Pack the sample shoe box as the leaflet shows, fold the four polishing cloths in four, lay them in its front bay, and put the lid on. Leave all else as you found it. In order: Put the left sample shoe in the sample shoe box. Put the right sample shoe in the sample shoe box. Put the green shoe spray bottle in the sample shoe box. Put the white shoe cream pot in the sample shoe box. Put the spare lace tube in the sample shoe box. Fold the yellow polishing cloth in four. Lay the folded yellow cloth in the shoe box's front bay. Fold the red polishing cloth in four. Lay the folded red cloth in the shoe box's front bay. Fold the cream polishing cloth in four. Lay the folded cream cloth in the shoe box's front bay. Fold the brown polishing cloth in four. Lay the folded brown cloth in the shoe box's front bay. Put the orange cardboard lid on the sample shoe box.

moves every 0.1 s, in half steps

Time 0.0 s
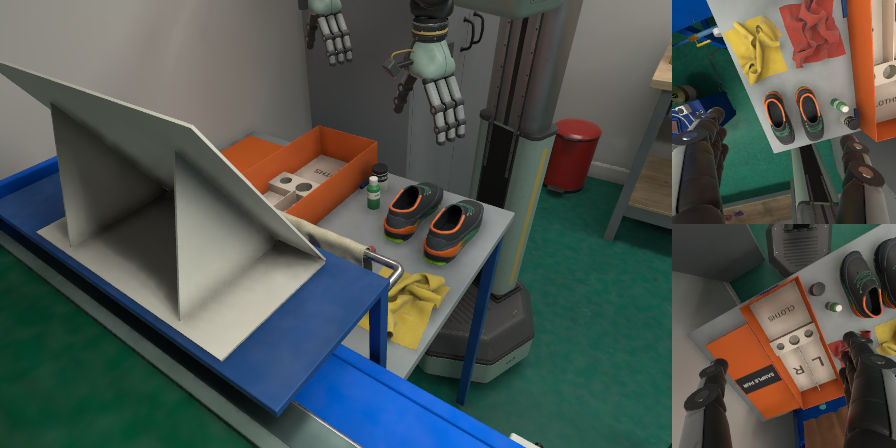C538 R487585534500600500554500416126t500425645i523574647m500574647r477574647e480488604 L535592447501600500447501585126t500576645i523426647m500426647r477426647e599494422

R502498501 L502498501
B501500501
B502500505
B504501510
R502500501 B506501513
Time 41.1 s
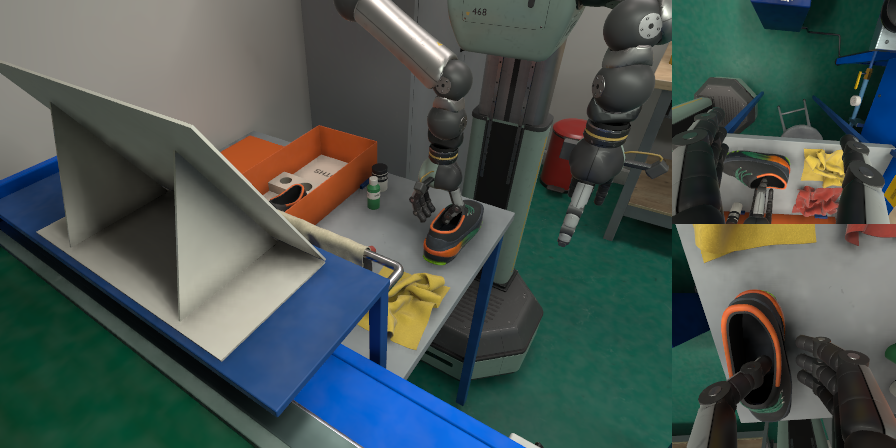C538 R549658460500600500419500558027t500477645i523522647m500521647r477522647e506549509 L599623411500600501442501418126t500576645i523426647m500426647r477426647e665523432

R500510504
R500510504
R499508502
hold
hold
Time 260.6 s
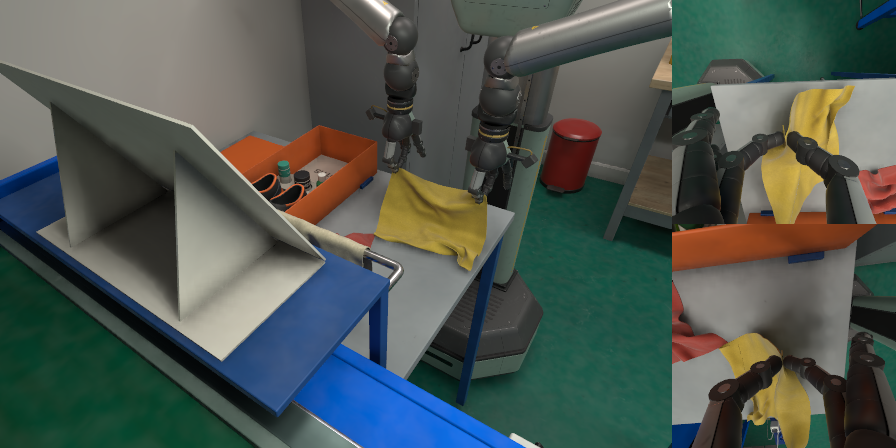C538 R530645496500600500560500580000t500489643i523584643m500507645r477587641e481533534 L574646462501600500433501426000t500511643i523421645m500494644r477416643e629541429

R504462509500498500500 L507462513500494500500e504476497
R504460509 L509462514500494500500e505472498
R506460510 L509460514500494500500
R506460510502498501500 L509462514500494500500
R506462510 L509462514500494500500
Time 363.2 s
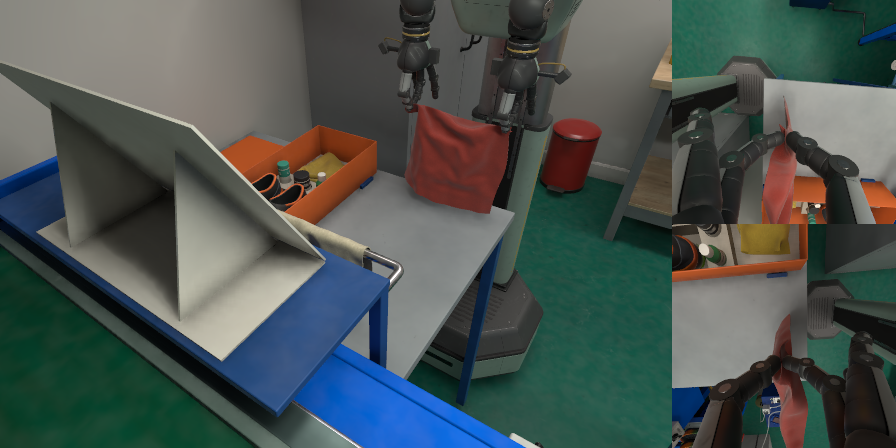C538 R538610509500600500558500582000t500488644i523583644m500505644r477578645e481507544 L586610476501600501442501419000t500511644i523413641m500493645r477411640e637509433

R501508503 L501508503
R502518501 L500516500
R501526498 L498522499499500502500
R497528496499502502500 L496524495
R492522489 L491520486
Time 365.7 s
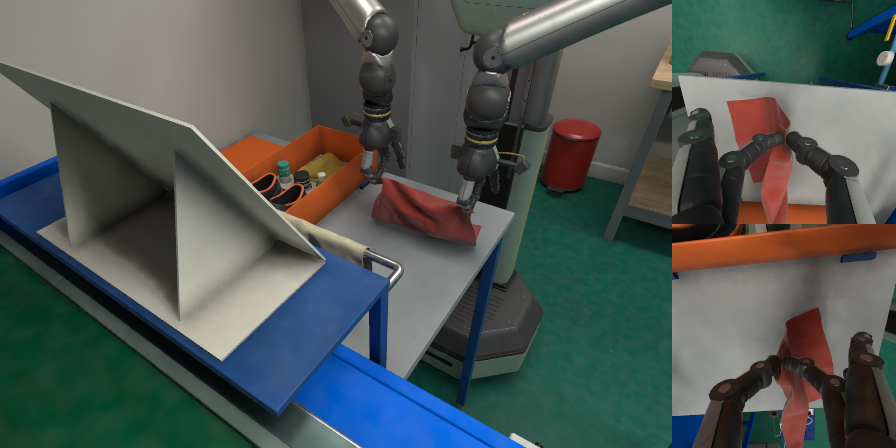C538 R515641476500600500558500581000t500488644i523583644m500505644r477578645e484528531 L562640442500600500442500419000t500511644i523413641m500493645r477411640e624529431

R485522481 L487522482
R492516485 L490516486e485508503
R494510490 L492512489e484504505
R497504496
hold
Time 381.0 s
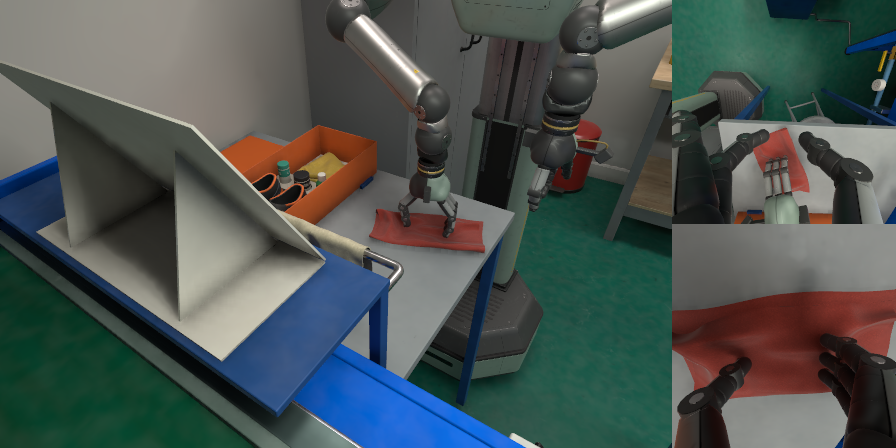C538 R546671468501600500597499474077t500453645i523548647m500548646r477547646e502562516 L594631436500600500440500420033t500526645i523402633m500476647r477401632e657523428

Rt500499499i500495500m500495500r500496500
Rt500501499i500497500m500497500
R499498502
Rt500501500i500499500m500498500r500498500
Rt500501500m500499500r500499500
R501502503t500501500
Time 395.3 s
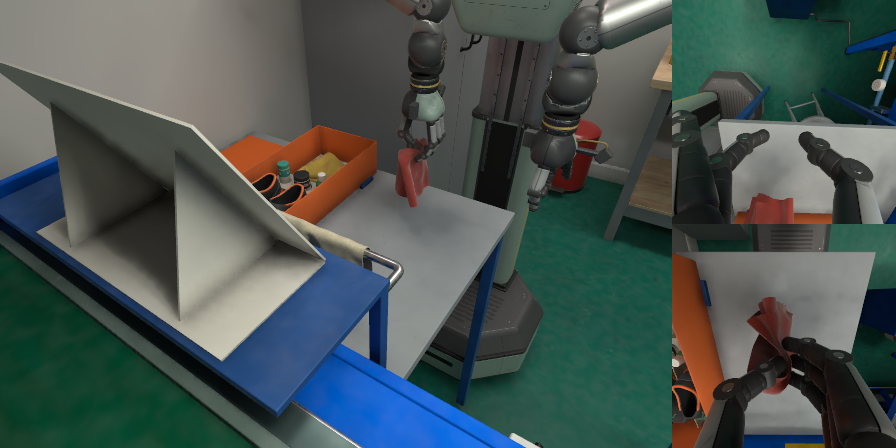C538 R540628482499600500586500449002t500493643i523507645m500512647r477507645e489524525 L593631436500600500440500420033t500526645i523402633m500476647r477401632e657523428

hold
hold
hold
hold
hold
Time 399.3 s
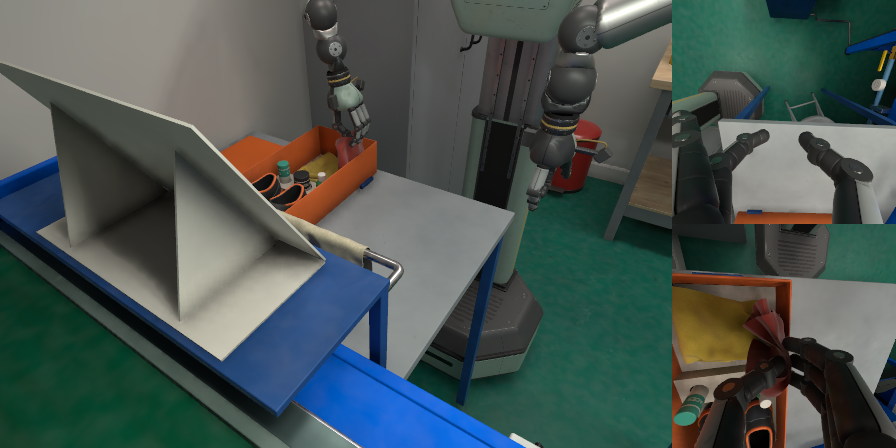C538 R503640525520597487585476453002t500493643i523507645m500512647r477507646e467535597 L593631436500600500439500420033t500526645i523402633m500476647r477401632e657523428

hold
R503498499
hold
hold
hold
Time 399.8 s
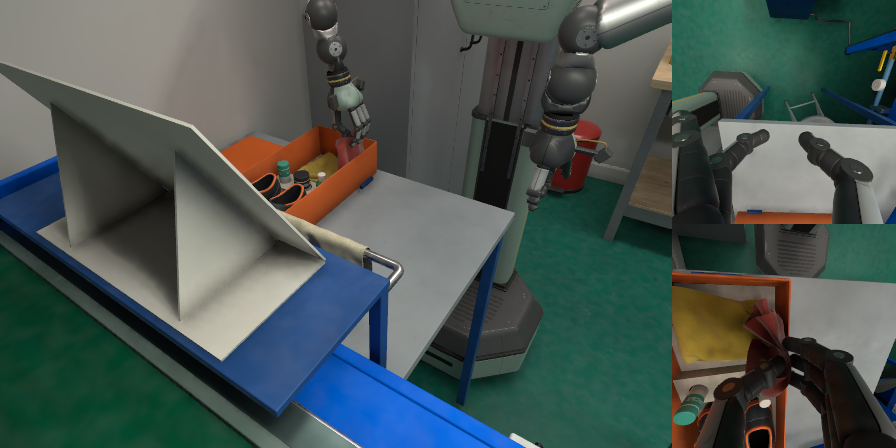C538 R503640524520597487585476453002t500493643i523507645m500512647r477507646e467535596 L593631436500600500440500420033t500526645i523402633m500476647r477401632e657523428

hold
R497496505501500503500
R493494510502502505500
R486492513505504507500
R480490517508502511500
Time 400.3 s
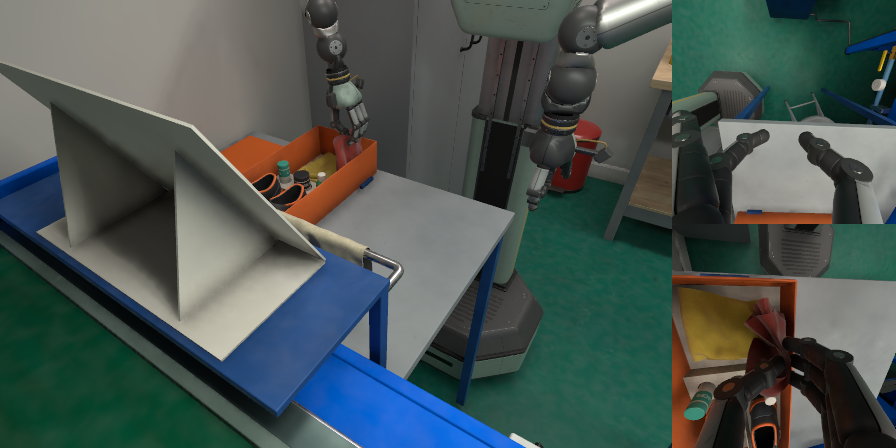C538 R501639526516598488585480451002t500493643i523507645m500512647r477507646e467534597 L593631436500600500439500420033t500526645i523402633m500476647r477401632e657523428

R476488519509502514500
R475490521510504514500
R473492522510504514500
R473492522510504514500
R472494524510504514500
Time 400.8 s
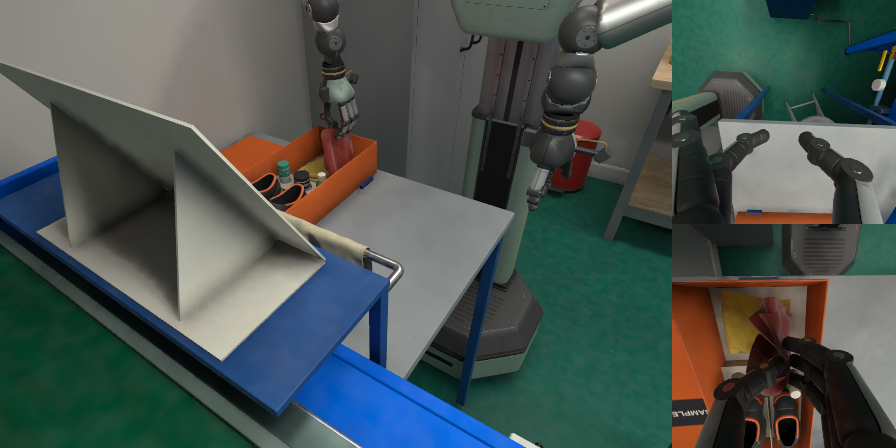C538 R493637532503600497585496447002t500493643i523507645m500512647r477507646e467532596 L593631436500600500440500420033t500526645i523402633m500476647r477401632e657523428

R469498525510504514500
R466500525509504514500
R465500529509504514500
R464500531509502514500
R465500529510502514500
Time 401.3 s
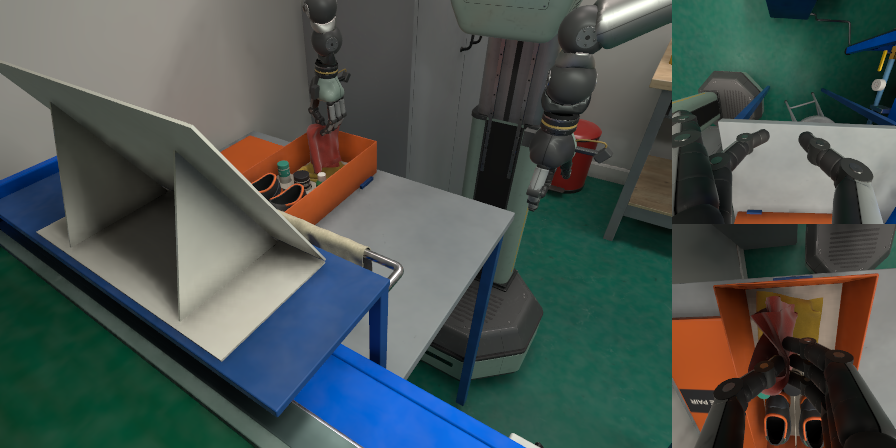C538 R483637539491599506583511445002t500493643i523507645m500512647r477507646e467532596 L593631436500600500439500420033t500526645i523402633m500476647r477401632e657523428

R466502525510504514500
R471502521509504514500
R481504515509502514500
R490506511509502514500
R498518504508502511500e496500446
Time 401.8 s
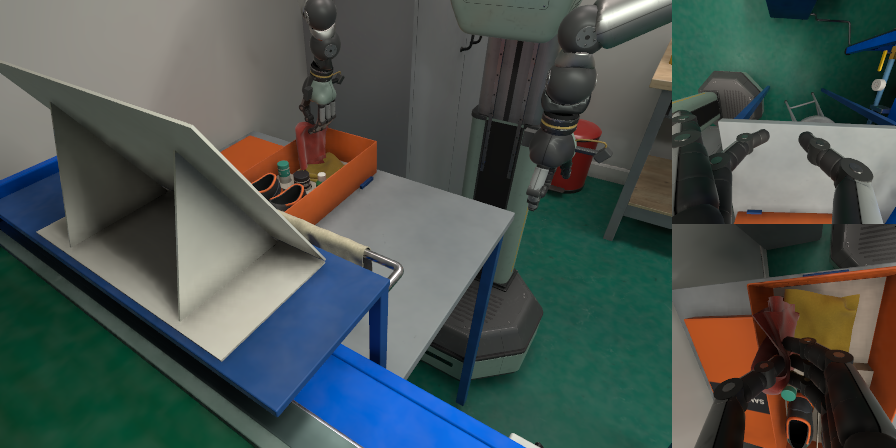C538 R475638544479597515579526444002t500493643i523507645m500512647r477507646e467532591 L593631436500600500440500420033t500526645i523402633m500476647r477401632e657523428

R505530498506502510500e497504442
R516526490
R526518484
R532516483
R533516481499500497500
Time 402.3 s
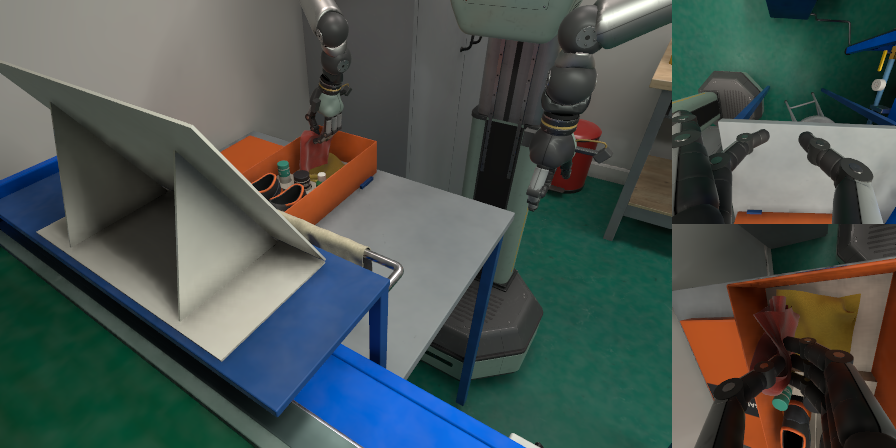C538 R480645541475595517577531444002t500493643i523507645m500512647r477507646e466534578 L593631436500600500440500420033t500526645i523402633m500476647r477401632e657523428

R530518482497500496500
R526520484496500495500
R524520485497500494500
R520520488497498494500
R516516490496498495500
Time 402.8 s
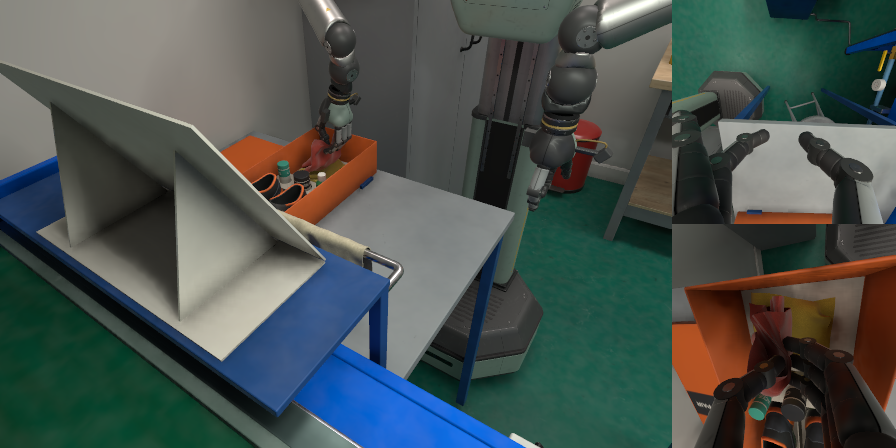C538 R486651536479597515579526444002t500493643i523507645m500512647r477507646e467538573 L593631436500600500440500420033t500526645i523402633m500476647r477401632e657523428

R512510495
R505504498498500499500
hold
hold
hold
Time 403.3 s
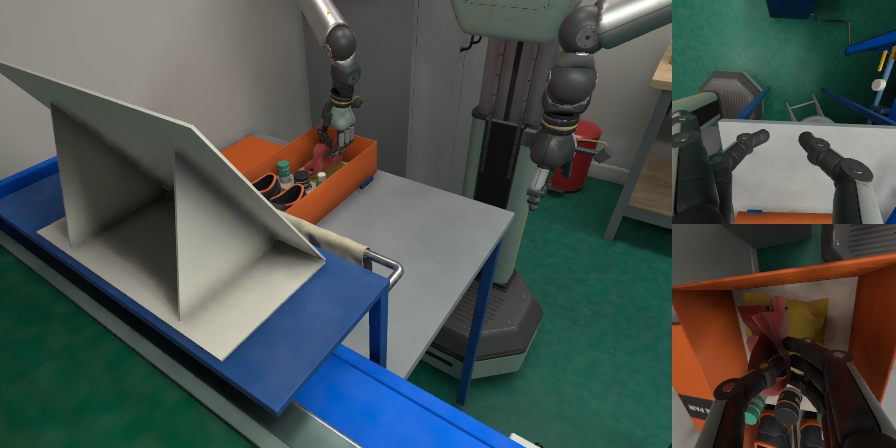C538 R488653535480597514579524444002t500493643i523507645m500512647r477507646e467539572 L593631436500600500440500420033t500526645i523402633m500476647r477401632e657523428

R502498501
R504500500
R505504498499500497500
R509508496497502496500
R512510495496502495500
R513514493497500494500
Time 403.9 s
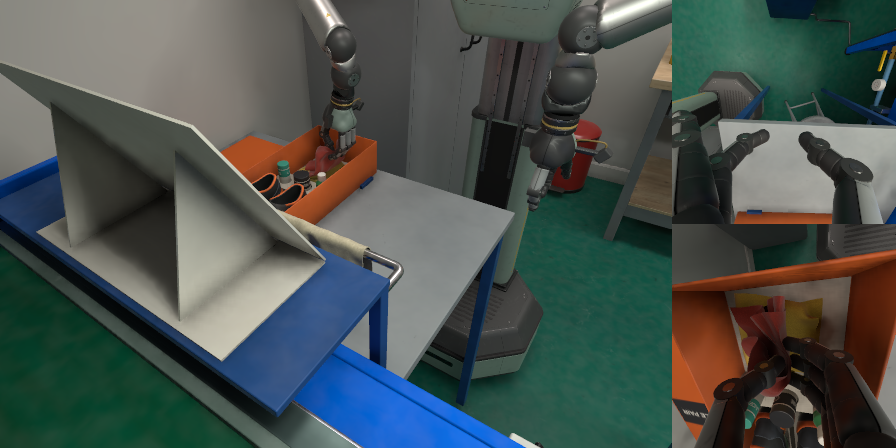C538 R489654534483598512579521443002t500493643i523507645m500512647r477507646e467540573 L593631436500600500440500420033t500526645i523402633m500476647r477401632e657523428

R513518493495500493500
R513520493493500492500
R512520495495500493500e499522515
R512520495494500490500m500495498e501526521
R511522497492500489500
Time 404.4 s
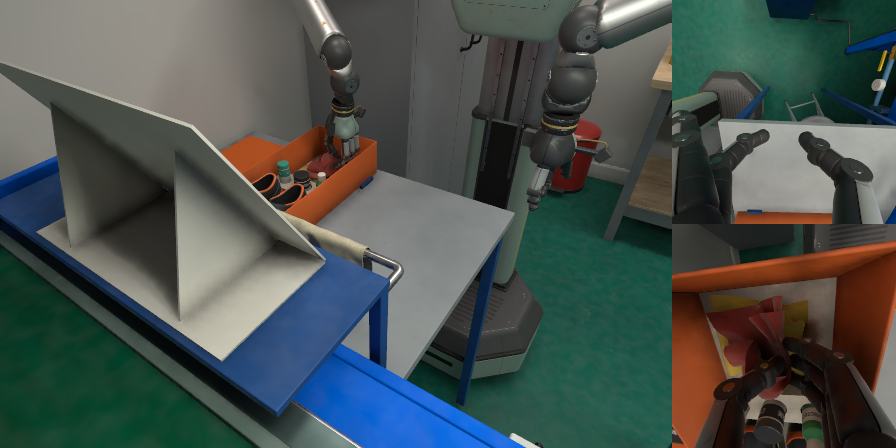C538 R492660532490599508581512442002t500493643i523507645m500512647r477507646e466545576 L593631436500600500440500420033t500526645i523402633m500476647r477401632e657523428

R508522497490500488500
R506518497490500488500
R505514498493500492500
R503510499494500495500
R503506499496500495500
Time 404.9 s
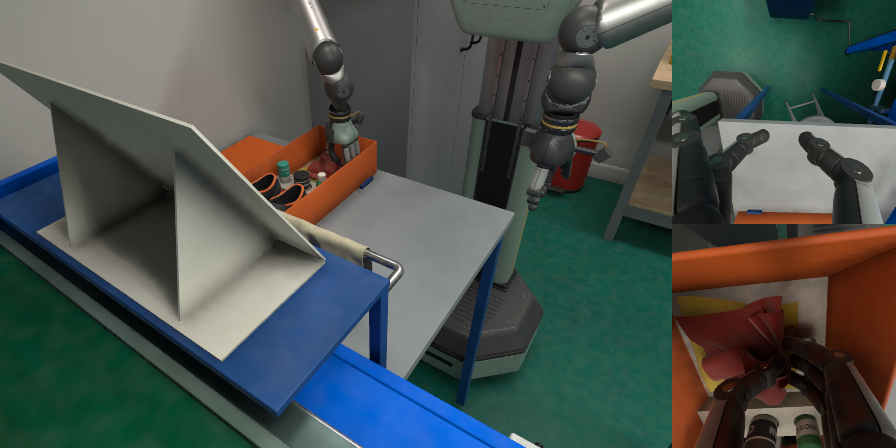C538 R494665531499600501581501442002t500493643i523507645m500512647r477507646e466547582 L593631436500600500440500420033t500526645i523402633m500476647r477401632e657523428

hold
hold
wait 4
R503500504
hold
hold
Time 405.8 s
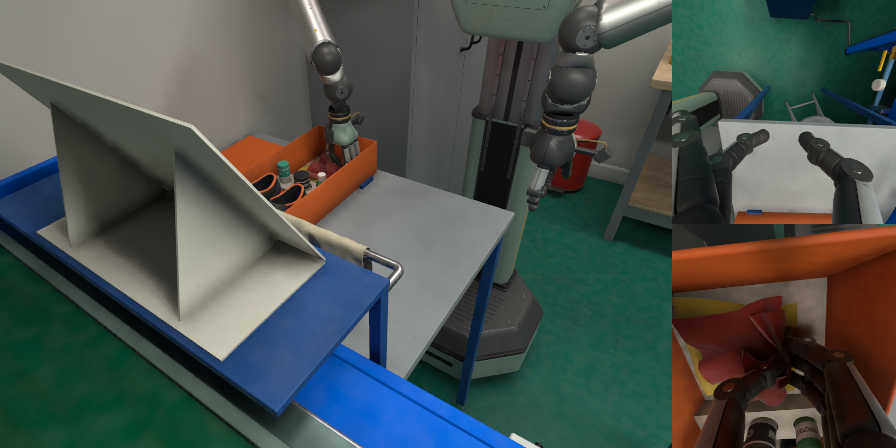C538 R494666531500600500581500442002t500493643i523507645m500512647r477507646e466548583 L593631436500600500440500420033t500526645i523402633m500476647r477401632e657523428

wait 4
R500498500
Rt500501500i500501501m500496499r500501500
R502498501499500497500t500497501i500502501m500498499r500503501
R502498501t500491502i500507501m500502500r500507501
R502498501498498499500t500495501i500503500m500499499r500503500
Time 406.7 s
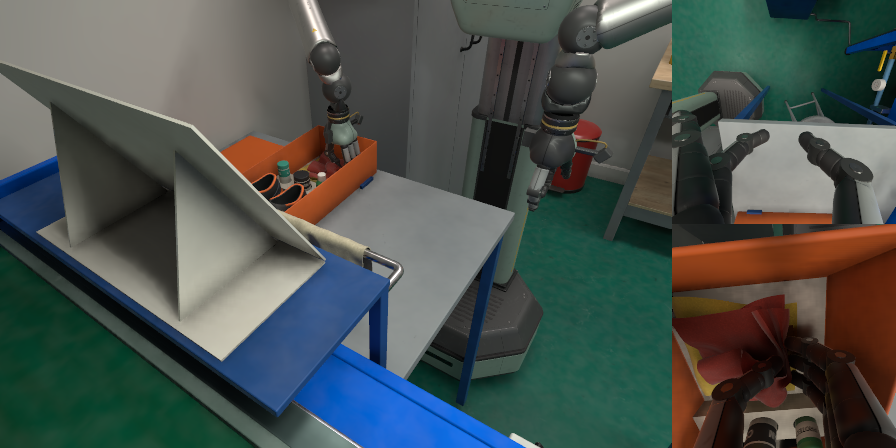C538 R494666531501600499581499442006t500489645i523511646m500512647r477511647e466547584 L593631436500600500440500420033t500526645i523402633m500476647r477401632e657523428

R502498501496498498500t500493501i500505500m500503500r500505500
Rt500498500i500501500m500501500r500501500
R500500500499500497500t500495500i500504500m500504500r500504500
R500500500499500497500t500498500i500501500m500501500r500502500
R502498501497500496500t500495500i500505500m500504500r500505500
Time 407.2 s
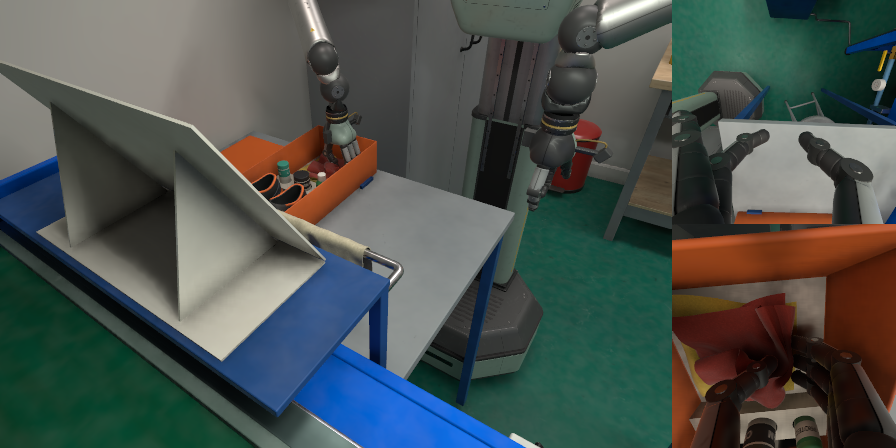C538 R494666530504600498582496442014t500483645i523515646m500515647r477515646e466547586 L593631436500600500440500420033t500526645i523402633m500476647r477401632e657523428

Rt500498500i500502500m500502500r500502500
R502496501496500495500t500496500i500505500m500505500r500504500
R502492501493500492500t500498500i500501500m500502500r500501500
R502488501492500489500t500495500i500504500m500504500r500504500
R504486500492500489500t500498500i500501500m500501500r500502500
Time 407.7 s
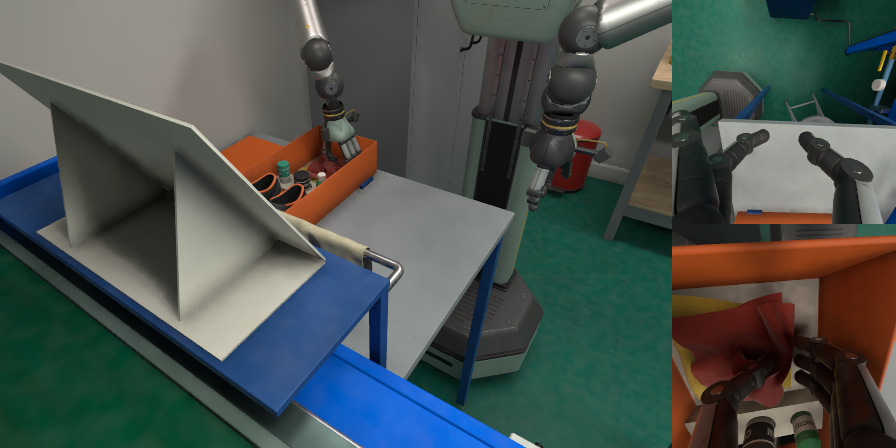C538 R494664530511599493581487443023t500479645i523519646m500520647r477519646e467547591 L593631436500600500439500420033t500526645i523402633m500476647r477401632e657523428

R505482498493500492500t500496500i500504500m500504500r500505500
R505476498495500493500t500493500i500507500m500507500r500507500
R504468500497500494500t500490500i500510500m500510500r500510500
R504460500497500496500t500490500i500510500m500509500r500509500
R503458499500500500500m500506500
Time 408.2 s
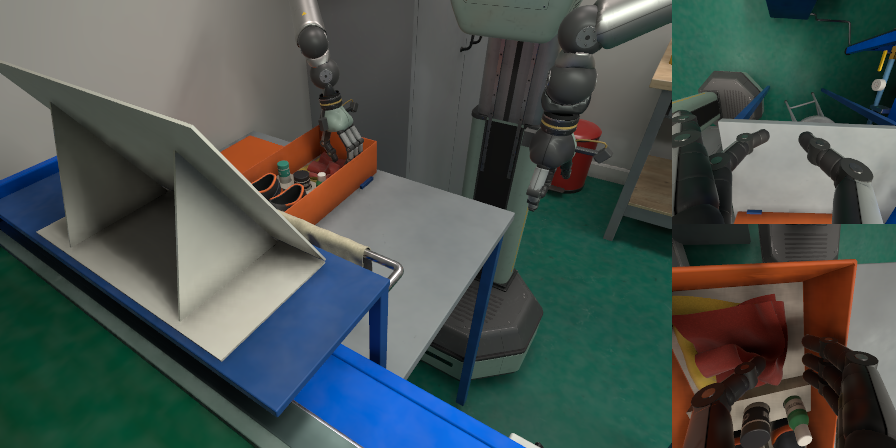C538 R495656530516598489580480443043t500469645i523530647m500530647r477530647e468544598 L593631436500600500440500420033t500526645i523402633m500476647r477401632e657523428

R501460503504500505500i500503500
R496460503507500508500e496476487
R494462503506500510500
R494466503506500510500
R493470505507500508500
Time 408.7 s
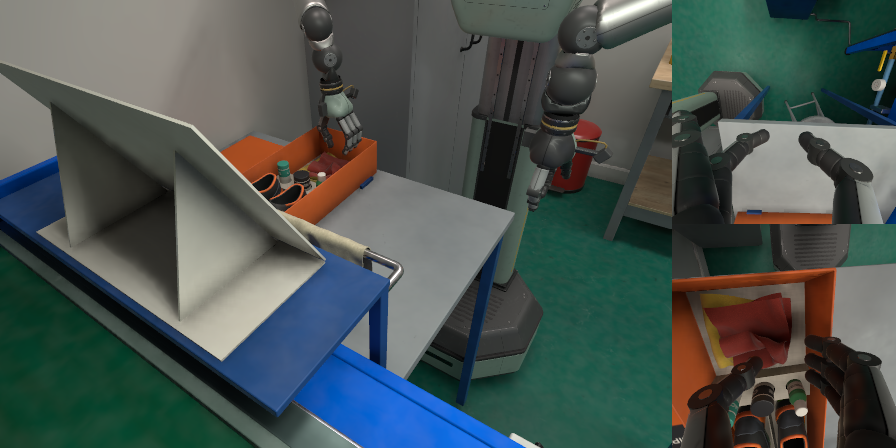C538 R493646530508599494581490442048t500466645i523532647m500531647r477532647e467540597 L593631436500600500439500420033t500526645i523402633m500476647r477401632e657523428

R493474505505500507500
R495482504504500505500
R498490504
hold
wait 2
R503500504
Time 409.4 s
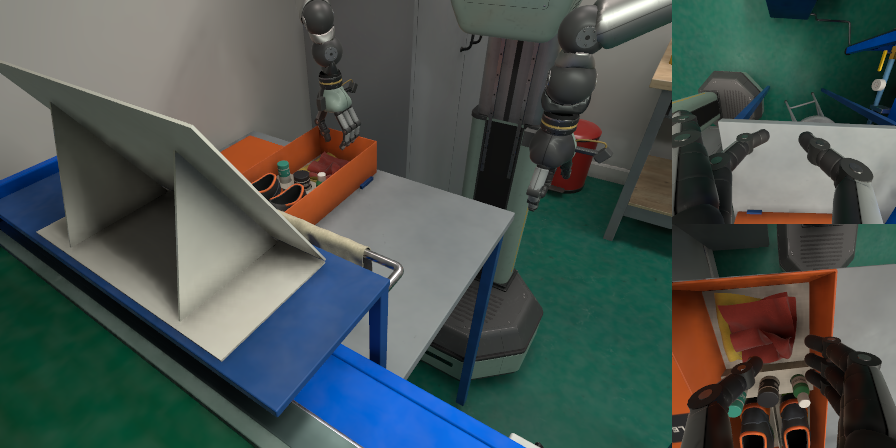C538 R492643531506600496581493442048t500466645i523532647m500531647r477532647e467538596 L593631436500600500440500420033t500526645i523402633m500476647r477401632e657523428

R501502507
R502504510499500502500
R501504512
R501504512
R499504511502500501500
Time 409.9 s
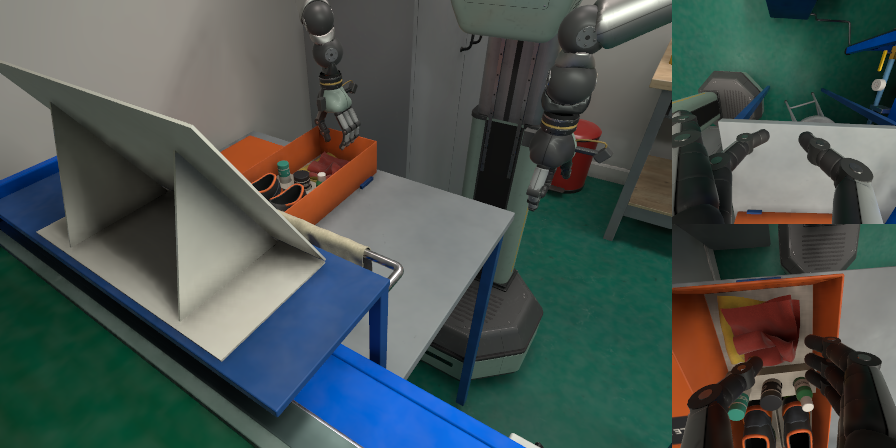C538 R492644533505600496582493442048t500466645i523532647m500531647r477532647e467539599 L593631436500600500440500420033t500526645i523402633m500476647r477401632e657523428

R499504511
R500504509
R502506510501500503500
R501506512
R499504511
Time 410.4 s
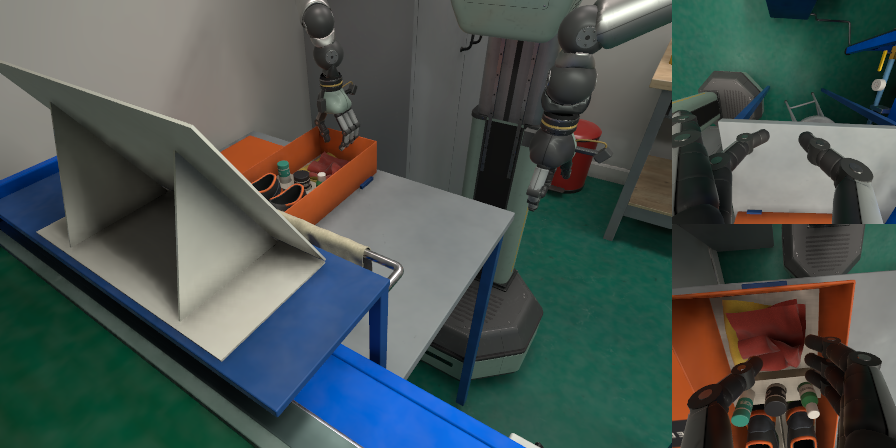C538 R491646536504600497582495442048t500466645i523532647m500531647r477532647e468539600 L593631436500600500440500420033t500526645i523402633m500476647r477401632e657523428

R500504509
R500506509
R501506512
R501506512501500503500
R502506510
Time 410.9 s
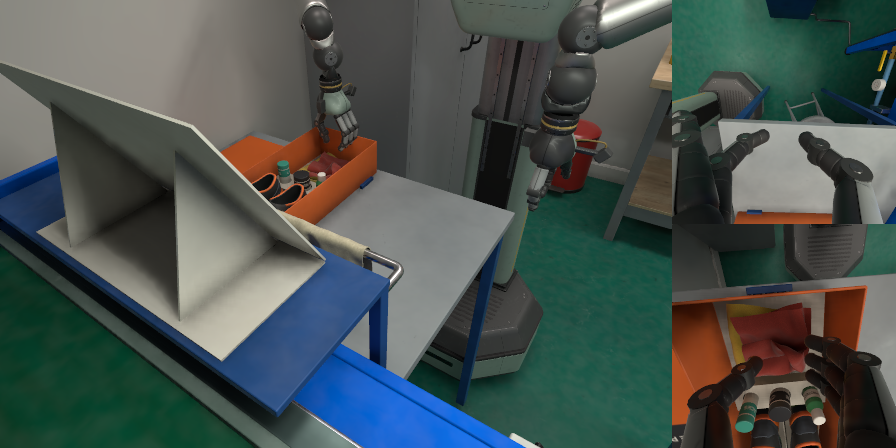C538 R491648538503600498582496442048t500466645i523532647m500531647r477532647e468540602 L593631436500600500440500420033t500526645i523402633m500476647r477401632e657523428

R500506509
R500506509
R500506509502500501500
R501506507
R501506507
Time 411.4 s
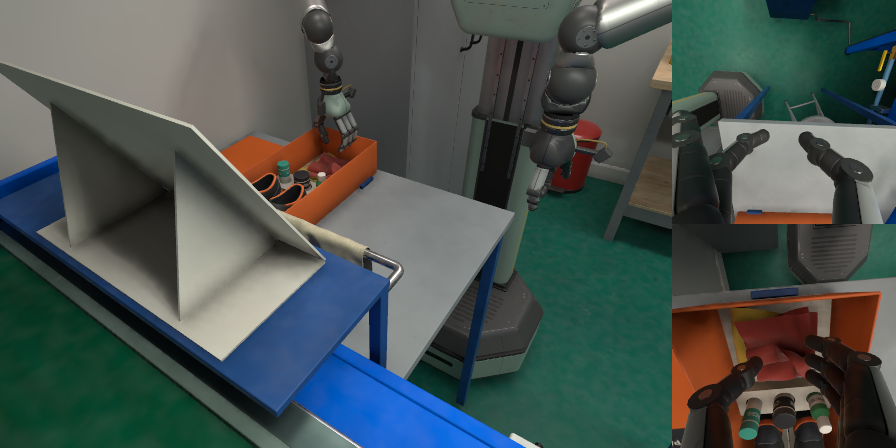C538 R490650540502600499582497442048t500466645i523532647m500531647r477532647e468541602 L593631436500600500440500420033t500526645i523402633m500476647r477401632e657523428

R500506509499500502500
R500506509501500503500
R503508508
R501508507
R501508507
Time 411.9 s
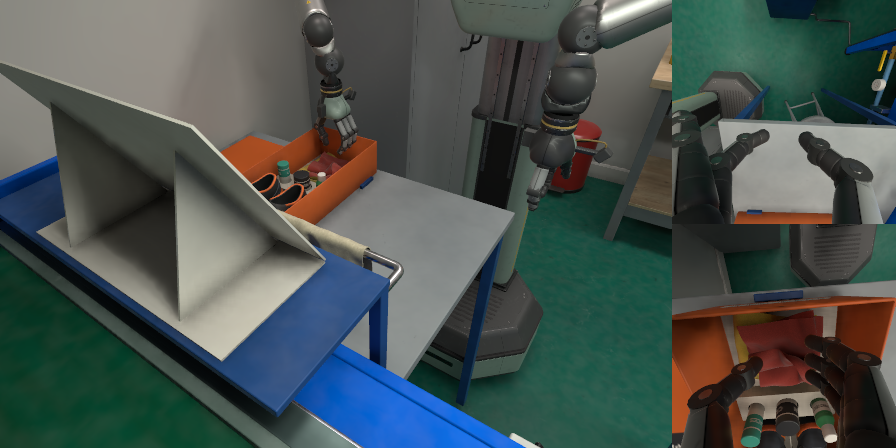C538 R490653542501600499582498442048t500466645i523532647m500531647r477532647e468542603 L593631436500600500440500420033t500526645i523402633m500476647r477401632e657523428

R501508507501500503500
R501508507
R502508505
R502508505
R502508505
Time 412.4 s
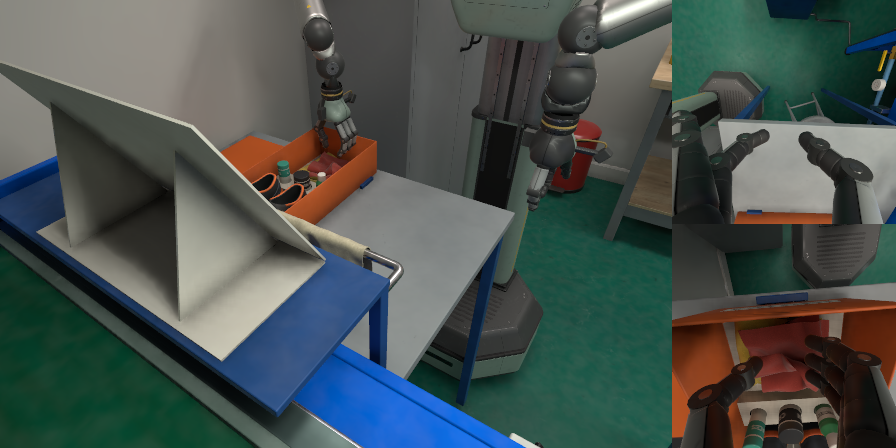C538 R490655544500600500582499442048t500466645i523532647m500531647r477532647e468543603 L593631436500600500440500420033t500526645i523402633m500476647r477401632e657523428

R500508504
R500510504
R502510505
R503508504
R503508504
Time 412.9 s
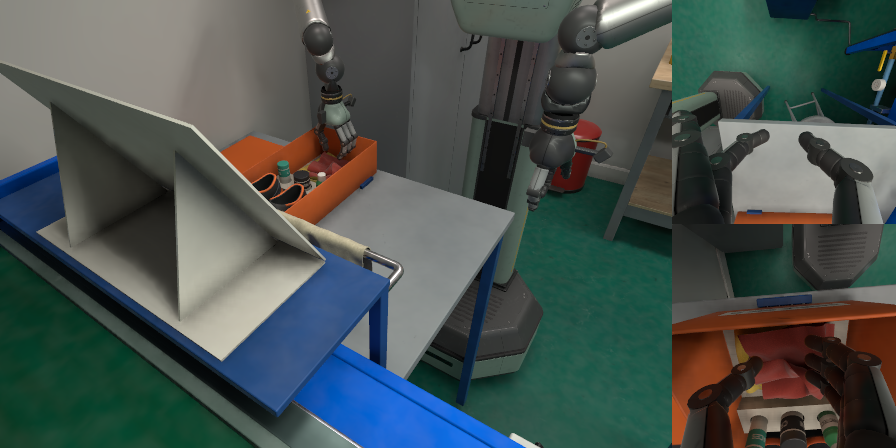C538 R489658545500600500582499442048t500466645i523532647m500531647r477532647e469544603 L593631436500600500440500420033t500526645i523402633m500476647r477401632e657523428

R500510504e501510498
R500510504e503514499
R502508505e502508496
R501508503
R501510503
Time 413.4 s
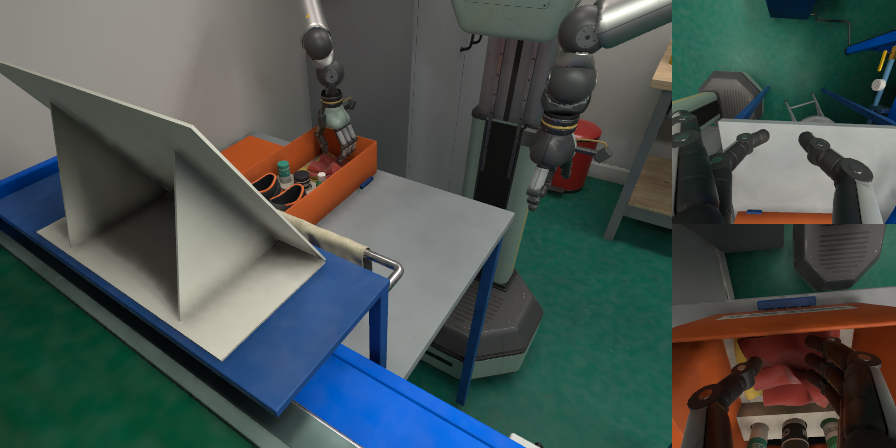C538 R489661546500600500582500442048t500466645i523532647m500531647r477532647e469546603 L593631436500600500440500420033t500526645i523402633m500476647r477401632e657523428

R503510504
R503510504
R501510503
R501508503
R501508503
